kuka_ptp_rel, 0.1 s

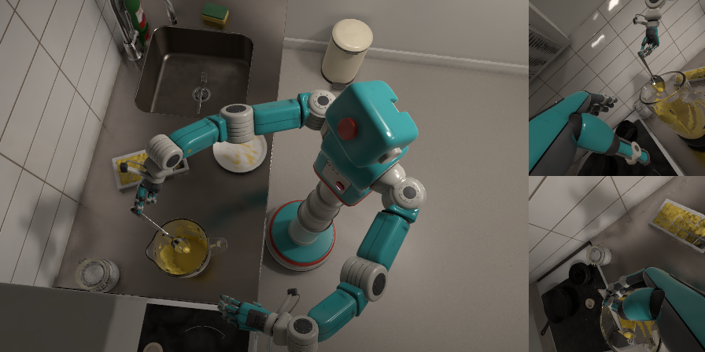R joints 94 29 -53 40 -114 73 -50, 544 -214 342, 76 58 -29, 8 -53 -85, 0, tips 9 26 82, 17 32 82, 4 34 83, -6 28 37, -14 27 34. L joints 86 24 -41 44 100 -71 -35, 487 89 333, 10 -51 -86, -60 65 -46, 63, tips 10 8 81, 14 -69 82, 3 -70 83, -8 -70 80, -19 -69 68. Torso joints 496. Camera 484 107 1153, -26 -24 -94, -77 63 5

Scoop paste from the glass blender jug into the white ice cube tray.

R: PTP_REL {A1 -0.62, A2 1.22, A3 0.28, A4 2.22, A5 0.08, A6 0.55, A7 2.89}
L: PTP_REL {A1 0.01, A2 -0.02, A3 0.00, A4 -0.06, A5 0.00, A6 -0.01, A7 -0.03}
